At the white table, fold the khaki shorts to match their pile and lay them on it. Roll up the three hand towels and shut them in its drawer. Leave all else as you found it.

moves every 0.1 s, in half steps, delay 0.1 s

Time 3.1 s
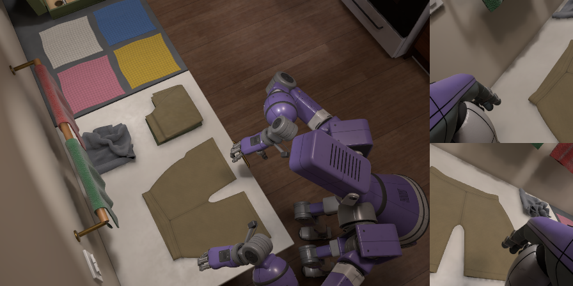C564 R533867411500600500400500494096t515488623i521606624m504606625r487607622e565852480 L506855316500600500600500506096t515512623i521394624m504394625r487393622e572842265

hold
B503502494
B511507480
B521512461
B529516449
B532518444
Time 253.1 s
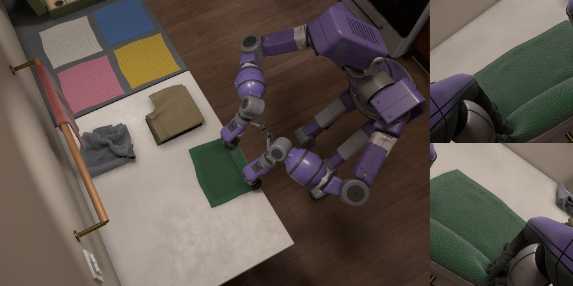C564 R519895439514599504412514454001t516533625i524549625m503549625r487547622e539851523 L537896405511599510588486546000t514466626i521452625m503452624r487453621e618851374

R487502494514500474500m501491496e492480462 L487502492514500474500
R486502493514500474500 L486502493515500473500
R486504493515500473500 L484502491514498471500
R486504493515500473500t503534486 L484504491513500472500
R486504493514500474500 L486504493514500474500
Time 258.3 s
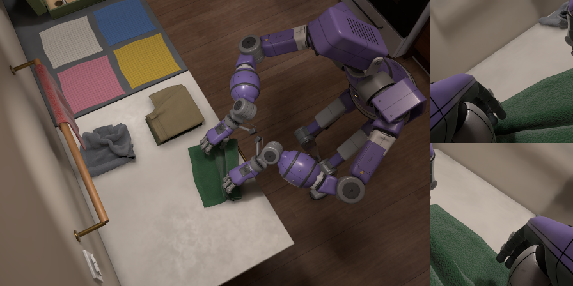C564 R501888430487598489413483455046t515516625i521577626m504577626r488578622e538849522 L519888395484599495587517546045t515483624i521423626m504423626r488423622e616849374

hold
R508500502502500499500 L503500501502500499500
R516500506502500496500 L503500501502500496500
R525500512503500493500 L506500501504500492500
R529500514504500492500 L507500503506502491500
R533502517504500492500 L508500502505500489500
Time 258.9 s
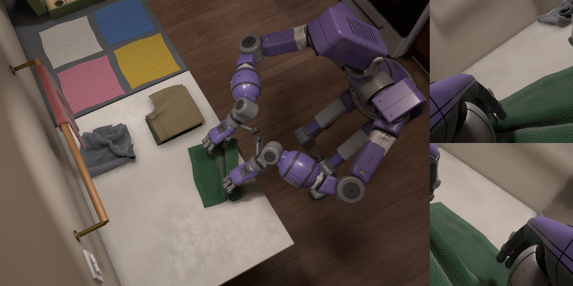C564 R506888432490599491412487454046t515516625i521577626m504577626r488578622e538849524 L520888396488599498588511546045t515483624i521423626m504423626r488423622e616849374

R534502515504500492500 L510500501505500489500
R533502517 L508502502506500491500
R532502515502500496500 L508502502504500492500
R529504514 L508502502503500493500
R528502513e501498512 L506502501501500494500
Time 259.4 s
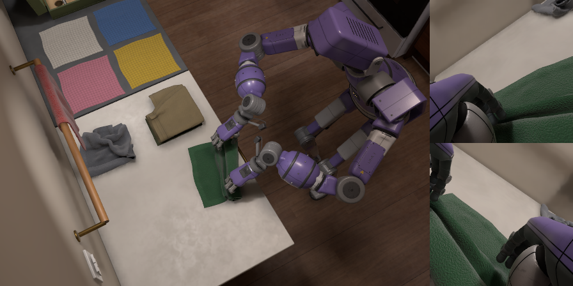C564 R514888436495600493411492454046t515516625i521577626m504577626r488578622e539850527 L523888396496600502589503546045t515483624i521423626m504423626r488423622e615848374

R525504512502500499500 L506504501502500496500
R522504512 L507506503
R522510512500500500500 L507510503
R521514510498500504500 L505512504
R518524509496500508500 L505520504498500501500
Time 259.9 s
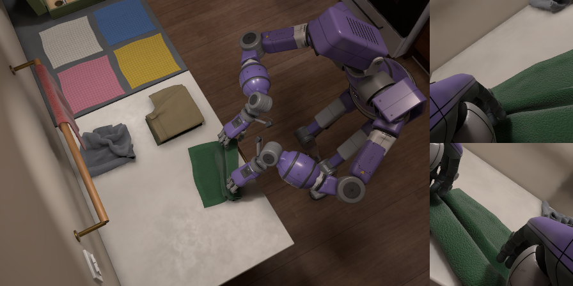C564 R521890439494600493411492454046t515516625i521577626m504577626r488578622e540851530 L525890397498600503589500546045t515483624i521423626m504423626r488423622e616849373

R517530510495500511500 L504526502
R516532509495498511500 L504526502499500503500
R511528505495500511500 L504524502499500503500
R507520503496500508500 L503518501498500504500
R507516503496500505500 L502512499
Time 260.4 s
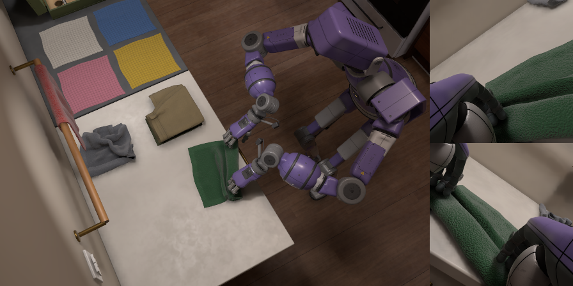C564 R524897441485598489413482455046t515516625i521577626m504577626r488578622e543856534 L526896397496600502589503546045t515483624i521423626m504423626r488423622e618852374

L502506499
hold
R500502500 L500502500m500500499
Ri501499500
Rm500499500
L504502502
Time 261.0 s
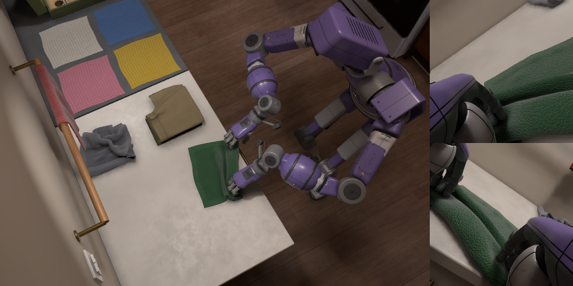C564 R524898441483598487413479455046t515516625i521577626m504578626r488578622e543857534 L526897397495600501589504546045t515483624i521423626m504423625r488423622e618852374

R498502501i500499499m500498499 L508502504498500501500
L513502506i501501499m500501500
R497502502 L516502506499500503500e512498492
R497500502502500499500i500499500 L517502508499500506500
R496500501 L519502511498500504500i500501500m500501501
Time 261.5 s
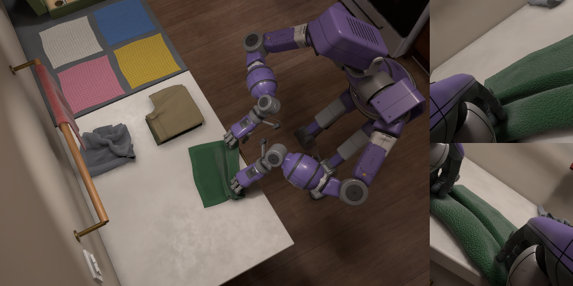C564 R524898442484598488413480455045t515516625i521576625m504576625r488578622e543857535 L529897399492600500588507546045t515483624i522423625m504423625r488423622e621853372

R496500501 L519504511498500504500
R497500502501500497500m500500501 L518502509498500504500
R495500503 L520502508498500504500i499501501
Ri500501501m500501501 L521502510498500504500m499500500
R497502502 L519502511498500504500
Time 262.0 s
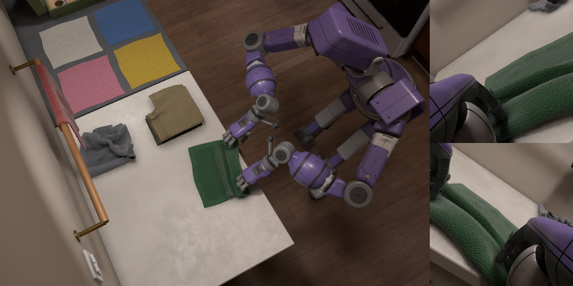C564 R523898442485598488413481455044t515516625i521576625m504576625r488578622e543856535 L534898401488599498588512546045t515483624i521423626m504424626r488423622e625855371

R497502502502500499500 L518502509498500504500
R496502501m499501500 L520504508498500504500
R496500501e496492501 L520504508498500504500
R497500502501500497500m499501500 L516502509498500504500i500499500m501500499
Ri499501500 L513502508
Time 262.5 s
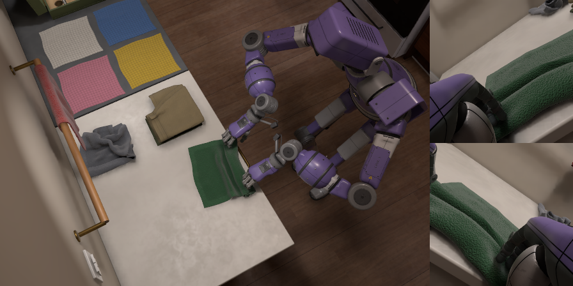C564 R522898443486598489413482454045t515516625i521576626m503577625r488578622e542855535 L540898404484599495587517546045t515483624i521423626m504423625r488423622e629856371

R497502502 L509502503498500501500
L507500503
Ri500501500
Rm501501501
L500502500
hold
R500500500 L500500500
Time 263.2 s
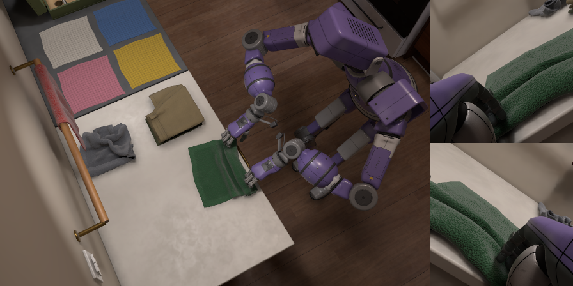C564 R522898443486598489413483454046t515516625i521577626m504577626r488578622e542855536 L541898404483598495587517546045t515483624i521423626m504423625r488423622e630857370

R499496498 L500494500499500503500
R501490497499500503500m500500499 L501490502
R501484497498500504500i500500499 L499484503499500503500e497490495
R501480497498500504500 L501478504498500504500
R501476497498500504500 L501474504496500505500
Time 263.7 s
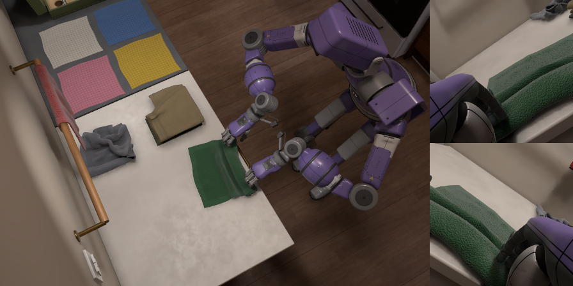C564 R522895442484598488413480455046t515516625i521577625m504577625r488578622e542855535 L541895405481598494587520546045t515483624i521423626m504423625r488423622e630855370

R502472496498500504500i500500501 L501474504498500504500
R502476496498500504500i500500501 L501478504498500504500
R501480497498500504500 L501482504498500504500
R502486499 L499486503
R500490500499500503500 L499490503
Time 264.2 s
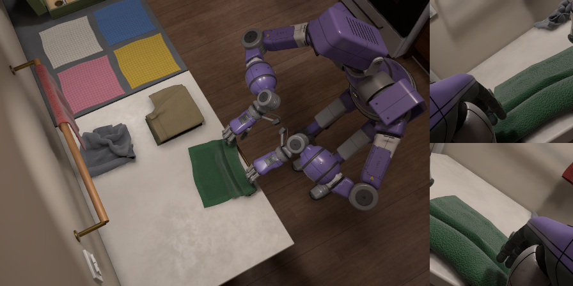C564 R522889442481597486414476455046t515516625i521577626m504577625r488578622e541853535 L541889406477597492586524545045t515483624i521423626m504423625r488423622e629855369

L498494501
L500498500
hold
hold
R493498497502500496500 L491498497501500497500
R486496493503500491500 L482496495504500492500
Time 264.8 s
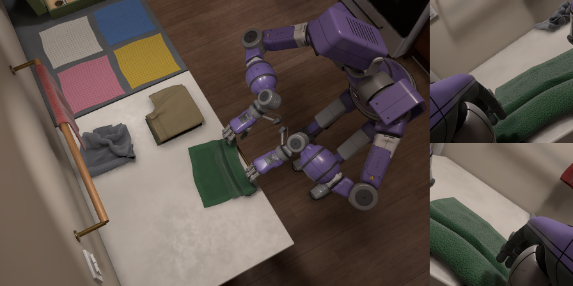C564 R522889442480597486414476455046t515516625i521577626m504577625r488578622e541853535 L541889406478597492586523545045t515483624i521423626m504423625r488423622e628854370

R477492487506500487500e489480483 L473494492507500488500
R470492484509500484500e486476476 L466492489509500484500
R466492485509500482500 L461492488509500482500
R466494485511500481500 L458494487511500481500
R464494483509500482500 L459496486511500481500
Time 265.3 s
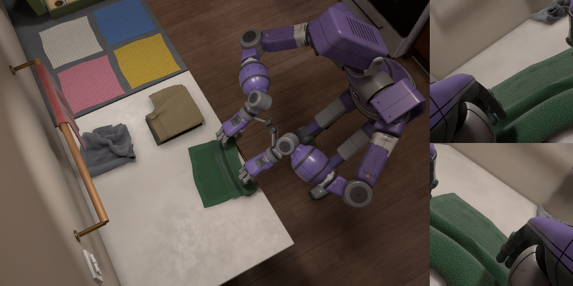C564 R515887438494600493412492454046t515516625i521577626m504577625r488578622e538848528 L533887404491600499588508546045t515483624i521423626m504423625r488423622e619850372

R466496485509500482500 L458496485509500482500e458476516
R467498486509500482500 L459496486509500482500
R466498485511500481500 L459498486509500482500
R467500486511500481500 L461500485509500482500
R467500486509500482500 L460502483509500482500
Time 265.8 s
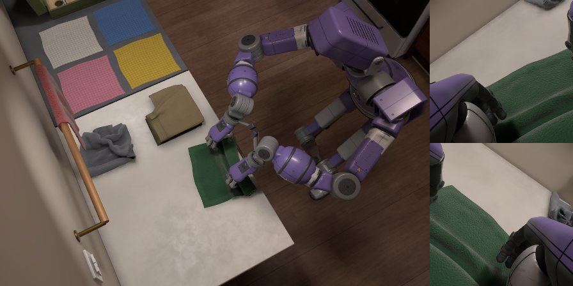C564 R507886435513599503412513454046t515516625i521577626m504577625r488578622e536843518 L522887400510599509588487546045t515483624i521423626m504423625r488423622e607845378

R467506486509500482500 L457504483511500481500
R464510486511500481500 L456510481511500481500
R464518486511500481500 L456516481509500482500
R471522488509500484500 L464524483508500483500
R480526492507502488500 L475526488505500489500
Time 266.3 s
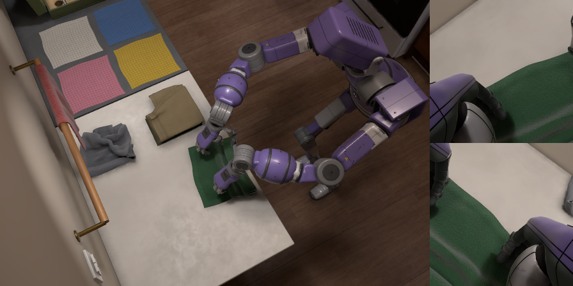C564 R498889431531594512417533456046t515516625i521577626m504577625r488578622e537840502 L512889396528594518584467543045t515483624i521423626m504423625r488423622e592839392

R486526497 L486526490502498496500
R493526497502500499500 L493528493
R496526498 L496528498
R497522499 L497524499
R500518500 L499516498
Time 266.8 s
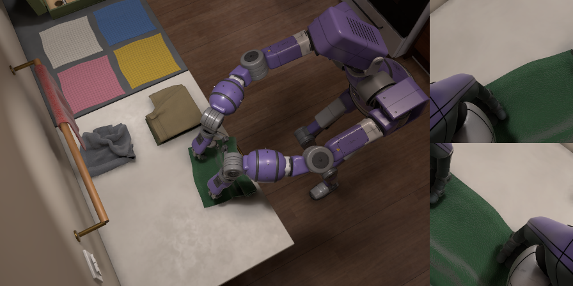C564 R496896430535592515418538457046t515516625i521577626m504577625r488578622e539841497 L509896395531593521582463543045t515483624i521423626m504423625r488423622e589839398

L502508499
hold
hold
hold
R496500498 L498500497i500501499
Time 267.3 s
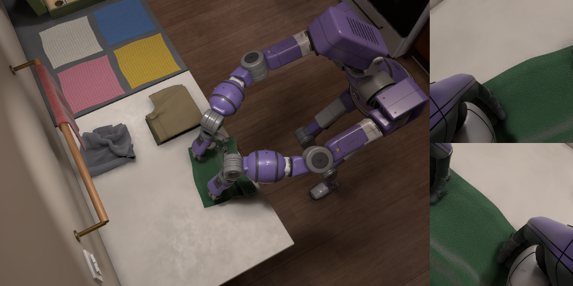C564 R496898430535593515418538457046t515516625i521577626m504577625r488578622e539842498 L509898395531593520582463543045t515483624i521423626m504423625r488423622e589840398

R495500496 L497500495
R493500493 L495500496
R490500492 L496500493i500499500
R488500489 L494500492
R488500486 L493500490
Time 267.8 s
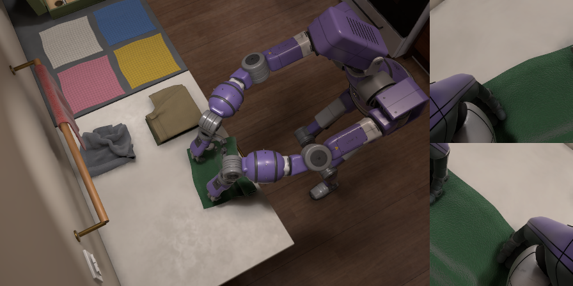C564 R494898428535593515418538457045t515516625i521577626m504577625r488578622e541840493 L508898393531593521582463543045t515483624i521423625m504423625r488423622e588838400

R487500487 L493500490
R488500489 L494500492
R491500489 L494500492
R493500493 L496500493
R494500494 L497500495
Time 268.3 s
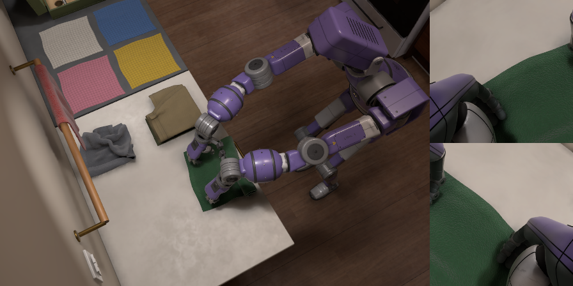C564 R491898426535592515418538457045t515516625i521577626m504577625r488578622e543838485 L506898391531593521582463543045t515483624i521423625m504423625r488423622e585835405

R495500496
hold
R499500498 L499500498499500498500
hold
hold
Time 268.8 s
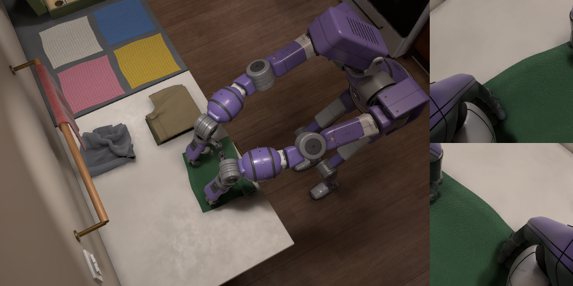C564 R490897425535593515418538457045t515516625i521577626m504577625r488578622e544836483 L506898390531593520582463543045t515483624i521423625m504423625r488423622e582833410

hold
R500484500498500501500 L500484500499500503500
R501468502496500505500 L502466499499500506500
R504456502494500509500 L508456497496500508500
R508456504495500511500e476498554 L508456502495500511500
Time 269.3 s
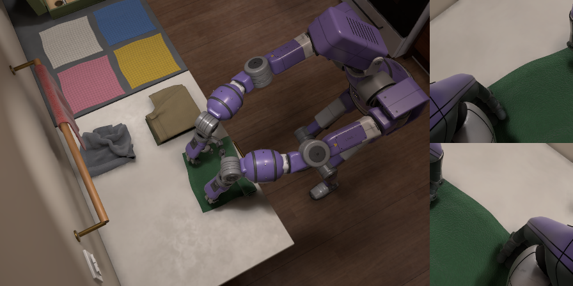C564 R490891425530595512416532456045t515516625i521577626m504577625r488578622e541837490 L507891390527595518584468544045t515483624i521423625m504423625r488423622e588836398

R510468508494500513500e477500556 L513470506494500513500e541510439
R514482507491500516500 L516482506491500516500
R518492509490500517500 L520490508491500516500
R521494510491500518500 L522492512492500517500
R526494514491500518500 L529494514491502518500
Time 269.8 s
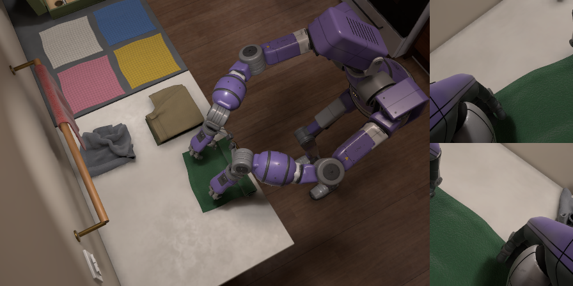C564 R494887427514599504412515454045t515516625i521577626m504577625r488578622e537840506 L511887392512599510587485546045t515483624i521423625m504423625r488423622e599840384

R531496513491500518500 L532496515489502519500
R534496515490500521500 L536496517487500521500
R538496518490500521500 L541496521487500521500
R543498522490500521500 L544498523487500521500
R546500522490500524500e503514548 L548500525488500522500
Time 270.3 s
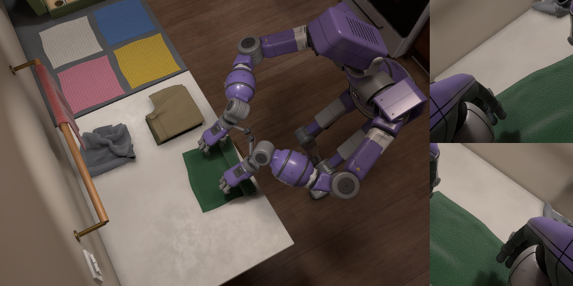C564 R503886431496600496411495454045t515516625i521577626m504577625r488578622e537845520 L520886396494600499588506547045t515483624i521423625m504423625r488423622e613846375

R549500523489500527500 L551500526487500523500
R550498524488500525500 L552500528484500523500e544516483
R546500522490500521500 L549500527486500522500
R539502519493500519500 L542500523490500517500
R529502514494500513500 L531502518493500512500
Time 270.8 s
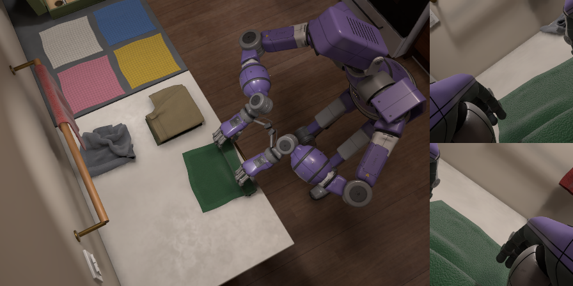C564 R514885437474596486415471456045t515516625i521577626m504577625r488578622e539849530 L532885402474596487585529545045t515483624i521423625m504423625r488423622e624851370

R521502510495500511500 L519500511494500509500
L511502505496500505500
L504502502
hold
R500500500
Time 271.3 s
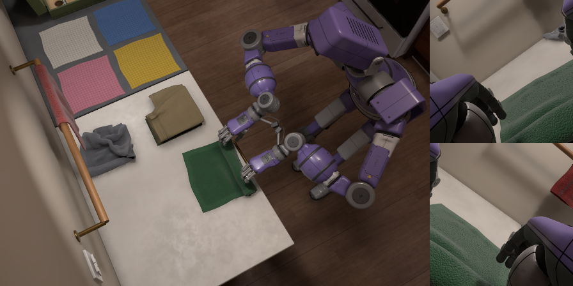C564 R517886438470594484417466457045t515516625i521577626m504577625r488578622e540851532 L535886404470594484583534544045t515483624i521423625m504423625r488423622e626853370

hold
Lt516494501i501489500m500495502r500499500
Lt541472493i502467496m500476503r499488501
Lt552450477i505446482m500452497r497466497
Lt536436460i505452476m500438481r496448487
Lt504438455i503471481r496449476
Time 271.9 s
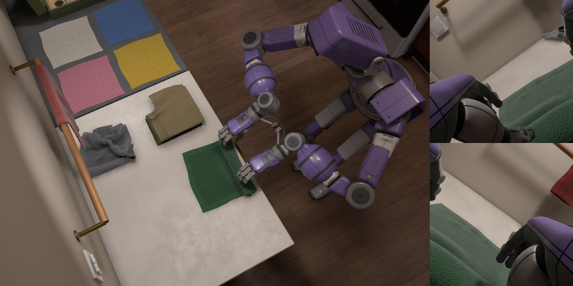C564 R517885438470594484417466457045t515516625i521577626m504577625r488578622e540851532 L535886404470594484583534544051t565449612i524379616m504387627r486399622e626853370

Lt487460470r498468480
Lt487481486i501493493m500490491
Lt492494498m500493493r499495495
Lt495497500
Rt515506500i501510500m500504502r500501500 Lm500497497
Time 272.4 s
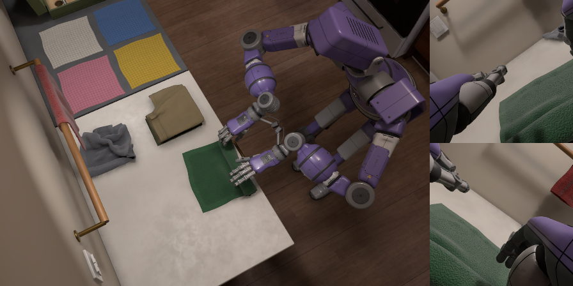C564 R517885438470594484417466457045t515516625i521577626m504577625r488578622e540851532 L535885404470594484583534544029t559397574i527357598m504349604r482356599e626853370

Rt541528493i502532495m500523503r499511501
Rt552550477i504553483m500547497r498534498
Rt536565461i505550476m500562481r496552487
Rt504562455r496552476
Rt487541470
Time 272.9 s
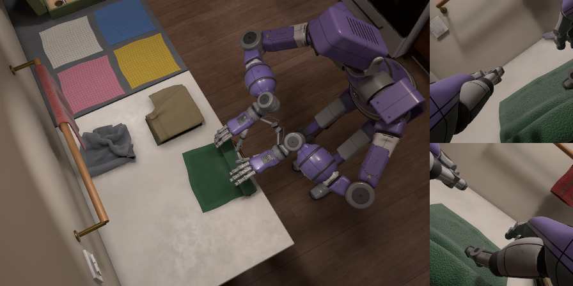C564 R517885438470594484417466457045t573574596i525633607m504635617r484622616e540851532 L535886404470594484583534544029t555396575i527357597m504347602r482355598e626853370

Rt489518486i501507493m500510491
Rt492506497i500505495m500507493r500505495
Rt494502500m500506495
R507506503t495502500m500503497 L505506504
R514512507499500503500i500500499 L512512507499500503500
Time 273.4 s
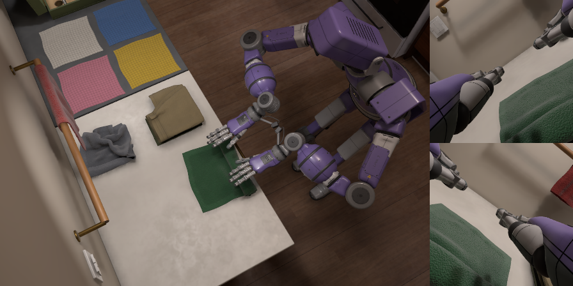C564 R517886438470594484417466457030t556603575i526643597m504653602r483645597e540851532 L535886404470594484583534544029t555396575i527357597m504347602r482355598e626853370

R522520512498500504500m500501498 L518520509498500504500
R524526515496500505500m500503497 L521526510496500505500
R526532514 L522532512498500504500
R525536512498500504500e509518511 L522536512498500504500e516516502
R522536512498500504500m500501498e510516508 L519536511498500504500
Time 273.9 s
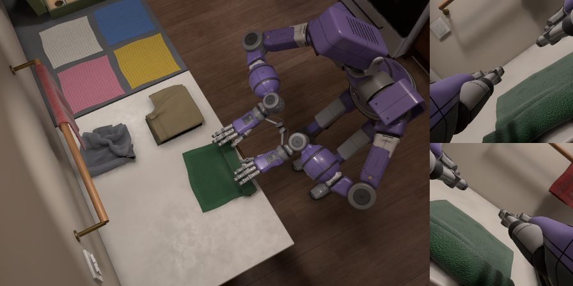C564 R523892441466593482418462457029t555604574i526643597m504654602r483645597e543856535 L540892406466592482582538543029t555396575i527357597m504347602r482355598e630858371

R518536509498500504500m500500499e510518508 L516536509498500504500
R513538506m500499500 L512538507
R508540504 L508540504
R504542502 L504540502
R501540502 L503540501
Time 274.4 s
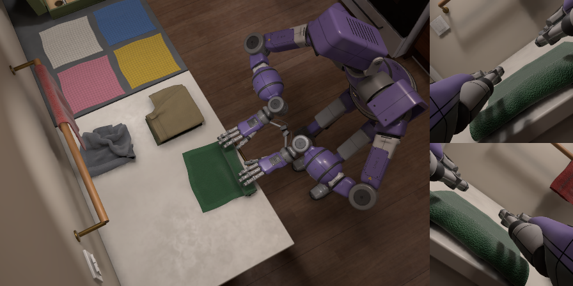C564 R527902443464591481419460458029t555604574i526643597m504653602r483645597e546861537 L543902408464591481581541542029t555396575i527357597m504347602r482355598e633863373

R503536501 L500536500
R503530501 L500532500e502506506
R500524500 L500522500
R498516501 L500514500
R500508500
